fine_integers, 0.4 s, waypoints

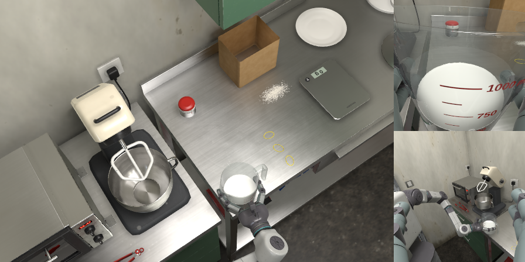R 448 -91 630, -24 97 -7, 96 23 -14, 126, tips 0 -75 146, 12 74 147, -12 74 147. L 473 444 75, 82 54 -21, 55 -83 0, 107, tips 0 62 146, 12 -64 148, -12 -59 147. Camera -52 378 1483, 44 15 -88, 20 -98 -7
44797,-9136,62965,-11506,-12785,-8923,12610,0,-7487,14559,1152,7361,14675,-1152,7361,14675,47257,44377,7501,-21039,-6310,-16990,10690,0,6231,14639,1152,-6389,14764,-1152,-5950,14724

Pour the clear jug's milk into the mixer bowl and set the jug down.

44759,-9131,62992,-11494,-12791,-8937,12610,0,-7487,14560,1152,7360,14675,-1152,7360,14675,47299,44344,11285,-21006,-6310,-17005,9215,0,2449,14575,1151,-4090,15066,-1152,-3080,14773
